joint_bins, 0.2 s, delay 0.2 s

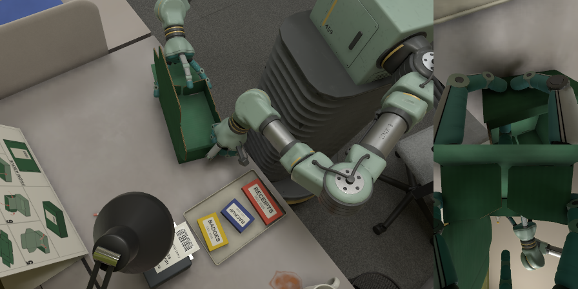R joints 49 45 -54 96 -81 60 44, 519 -84 833, 11 91 -41, -84 31 45, 142, tips 0 -97 138, 81 49 140, -60 34 148. L joints 86 33 -100 114 -142 92 84, 496 116 772, 27 -2 -96, 87 43 24, 17, tips 0 17 130, 11 -1 125, -18 -12 131. Torso joints 260. Base. Camera 762 448 1660, -28 -36 -89, -91 39 13

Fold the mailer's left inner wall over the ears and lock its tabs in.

128 128 128 128 128 128 128 253 128 128 128 127 128 128 128 128 128 128 128 128 128 128 128 128 0 128 127 128 128 127 130 129 129 127 128 128 128 128
